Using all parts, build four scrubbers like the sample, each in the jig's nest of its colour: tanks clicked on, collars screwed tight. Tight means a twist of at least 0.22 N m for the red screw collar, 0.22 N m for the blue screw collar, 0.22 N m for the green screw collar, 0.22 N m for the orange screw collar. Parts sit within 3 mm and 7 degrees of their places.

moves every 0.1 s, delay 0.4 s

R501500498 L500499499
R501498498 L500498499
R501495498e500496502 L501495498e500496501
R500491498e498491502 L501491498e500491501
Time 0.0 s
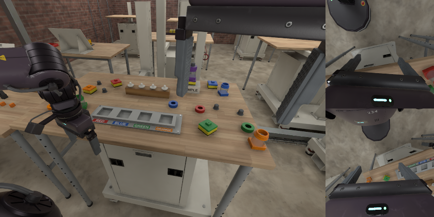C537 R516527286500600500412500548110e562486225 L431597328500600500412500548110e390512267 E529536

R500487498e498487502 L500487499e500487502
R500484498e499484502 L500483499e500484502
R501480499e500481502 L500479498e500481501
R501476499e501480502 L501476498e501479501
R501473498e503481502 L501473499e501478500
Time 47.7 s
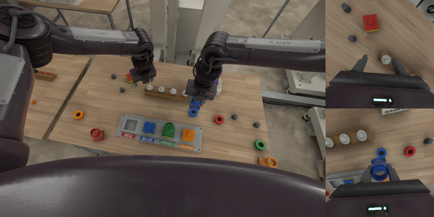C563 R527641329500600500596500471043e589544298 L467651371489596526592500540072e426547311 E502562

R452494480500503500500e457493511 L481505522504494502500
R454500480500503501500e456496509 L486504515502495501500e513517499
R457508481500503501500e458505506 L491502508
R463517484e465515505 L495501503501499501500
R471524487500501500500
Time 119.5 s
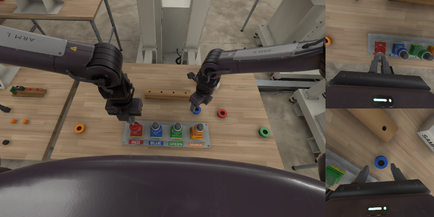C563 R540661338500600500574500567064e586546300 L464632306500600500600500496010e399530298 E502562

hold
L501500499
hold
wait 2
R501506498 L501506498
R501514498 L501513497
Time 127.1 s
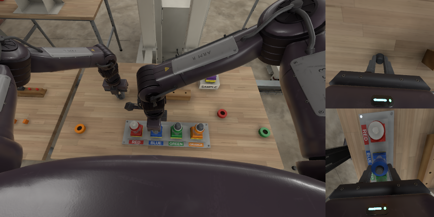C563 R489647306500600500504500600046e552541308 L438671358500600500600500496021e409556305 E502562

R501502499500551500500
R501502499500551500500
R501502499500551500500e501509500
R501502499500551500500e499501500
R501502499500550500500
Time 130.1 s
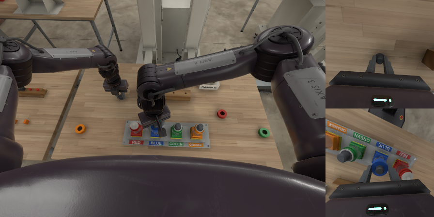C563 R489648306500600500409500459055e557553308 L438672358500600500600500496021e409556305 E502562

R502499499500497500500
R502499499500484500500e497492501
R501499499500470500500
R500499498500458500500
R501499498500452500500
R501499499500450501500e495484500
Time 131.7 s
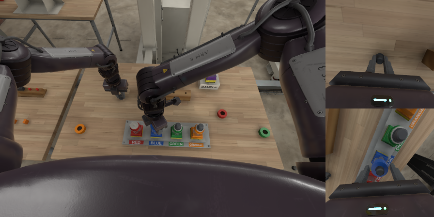C563 R489648305500600500565500424061e549535307 L438671358500600500600500496021e409556305 E502562

R501499499500450500500
R501499499500450500500e493492497
R501499499500450500500e498497499
R501500498500449501500e500500500
R501500498500449501500e501502501
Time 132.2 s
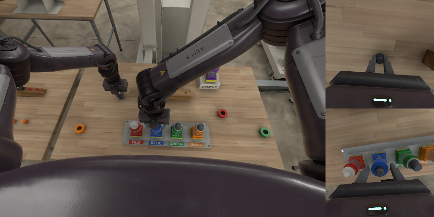C563 R489647305500600500598500520061e542525304 L438671358500600500600500496021e409556305 E502562

R501499499500450500500e499500500
R501499499500452500500e501502501
R501499499500462500500
R501499499500474500500
R501499498500486500500
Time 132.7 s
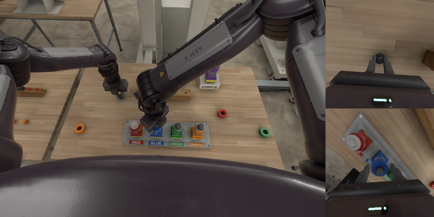C563 R489647305500600500549500587061e542524304 L438671358500600500600500496021e409556305 E502562

hold
hold
R501500500500501500471
hold
hold
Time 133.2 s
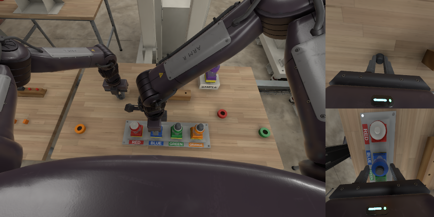C563 R489647305500600500498500600061e541523303 L438671358500600500600500496021e409556305 E502562

hold
R501499498
hold
R501499499500502501500
R501499499500516500500
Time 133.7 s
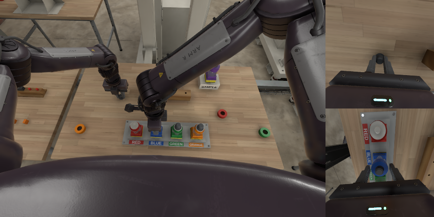C563 R489647305500600500499500600047e541523303 L438671358500600500600500496021e409556305 E502562

R501499498500531500500
R501500498500542500500
R501500499500549500500
R501500499500552500500
R501500498500552500500
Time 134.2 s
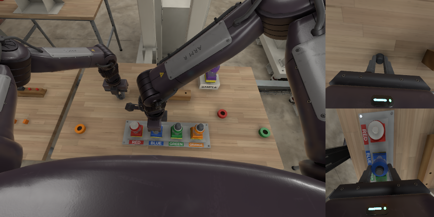C563 R489647305500600500516500599046e543526304 L438671358500600500600500496021e409556305 E502562

R501499498501551500500
R501500499501551500500e509517503
R501500499500552500500
R501500499500552500500
R501500499500551500500e506515501
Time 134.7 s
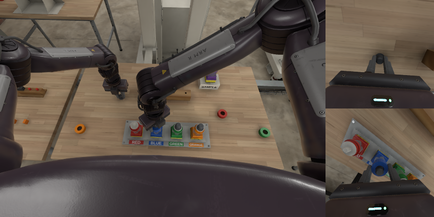C563 R489648305500600500589500546046e550536307 L438671358500600500600500496021e409556305 E502562

R501500499500551500500
R501500498500552500500
R502500498500552500500
R502500498500551500500e503513500
R501500498500551499500
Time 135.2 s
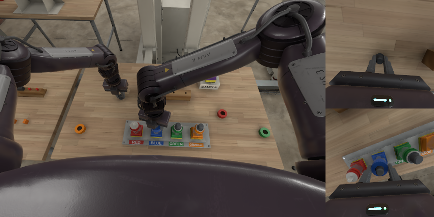C563 R489647305500600500588500452046e554544308 L438671358500600500600500496021e409556305 E502562

R501500498499552499500e498503500
R501500498499552500500
R501500498500551500500e500499500
R501500498500551500500e500500500
R501500498499552500500
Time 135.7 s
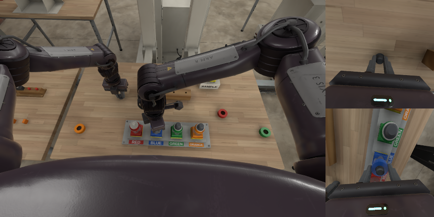C563 R489647305500600501509500400046e556550308 L438670358500600500600500496021e409555305 E502562

R501500498499550500500
R502500498500539500500e503510499
R501500498500527500500
R501500498500515500500
hold
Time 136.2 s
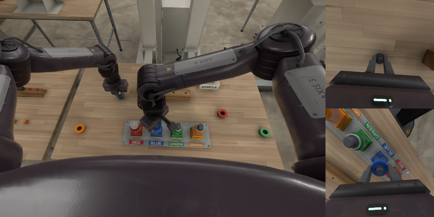C563 R489648305500600500423500437046e557554308 L438671358500600500600500496021e409556305 E502562

hold
R501500498499499500515
hold
R501500499500500500500
hold
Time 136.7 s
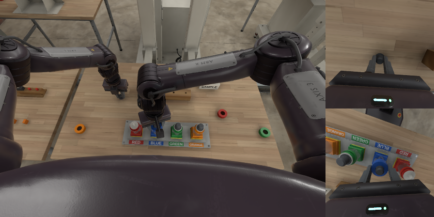C563 R489648305500600500406500467046e558556307 L438671358500600500600500496021e409556305 E502562

hold
hold
R501499499500497500500
R501499499500483501500
R501499499500467501500
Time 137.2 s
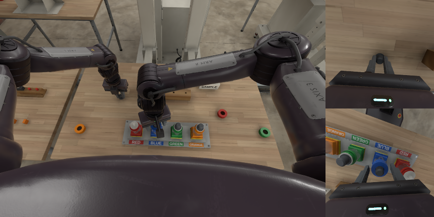C563 R489648305500600500406500467061e558556307 L438671358500600500600500496021e409556305 E502562

R501499499500456500500e495487501
R501499498500450500500
R501500499500447500500e495482501
R501500498500446500500
R501498499500447500500
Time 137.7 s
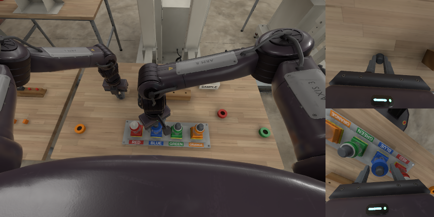C563 R489648305500600499429500430061e557553308 L438672358500600500600500496021e409556305 E502562

R501499499500447500500
R501500499500447500500e491483499
R501499499500447501500
R501498499500447501500
R501499499500447500500e490482498
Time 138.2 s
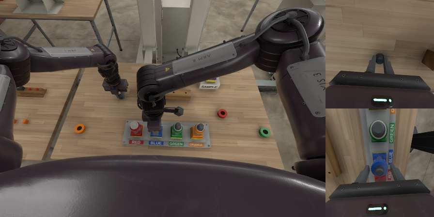C563 R489648305501600500522499402061e553544308 L438671358500600500600500496021e409556305 E502562

R501500499500447500500
R501499499500447500500
R501499498500447500500e489483496
R502499499500447501500
R501499499500446501500
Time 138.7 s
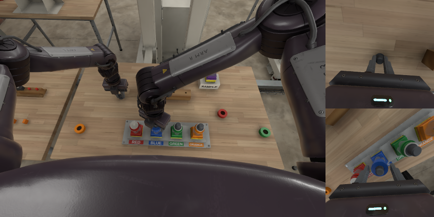C563 R489648305500600500594500467061e548534307 L438671358500600500600500496021e409556305 E502562

R501499499500447500500
R501499499500447500500e493493497
R501500499500447500500e500501500
R501500498500447501500e503503501
R501499498500447501500e501501500
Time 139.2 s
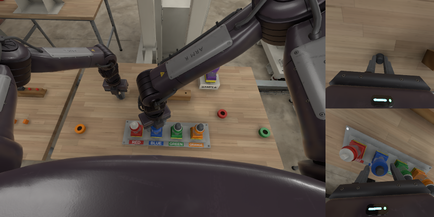C563 R489648305500600500571500570061e542526304 L438671358500600500600500496021e409556305 E502562

R501499499500447500500e501501501
R501499499500449500500e499500500
R501499499500459500500e500501500
R501499499500471500500
R501500498500484500500e500502501
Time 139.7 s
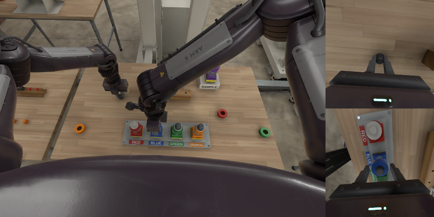C563 R489648305500600500489500599061e542525304 L438671358500600500600500496021e409556305 E502562

hold
hold
R501499500500501500471
hold
hold
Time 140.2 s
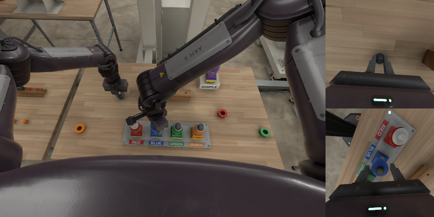C563 R489648305500600500445500583061e542525304 L438671358500600500600500496021e409556305 E502562

hold
hold
hold
hold
hold
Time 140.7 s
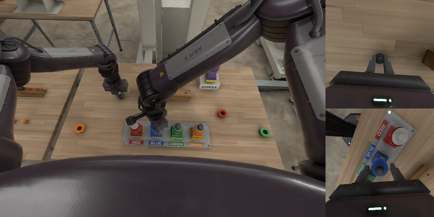C563 R489648305500600500445500584053e542525304 L438671358500600500600500496021e409556305 E502562

R501499498500502500500
R501499498500516500500
R501500498500531500500
R501500499500542501500
R501500498500548500500
R501500498500551500500
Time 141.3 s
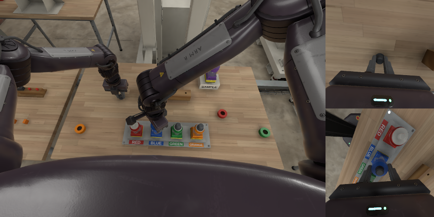C563 R489648305500600500449500586046e543526305 L438671358500600500600500496021e409556305 E502562

R501500498500551500500
R501500499500551500500e509516503
R501500499500551500500
R501500499500551500500
R501500498500551500500
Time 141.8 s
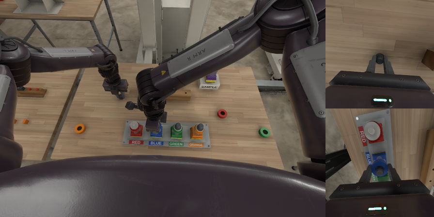C563 R489648305500600500531500595046e549535307 L438671358500600500600500496021e409556305 E502562

R501500498500551500500
R502500498500551500500e506514500 Le504501501
R501500498500551500500
R501500498500551500500
R501500498500551500500
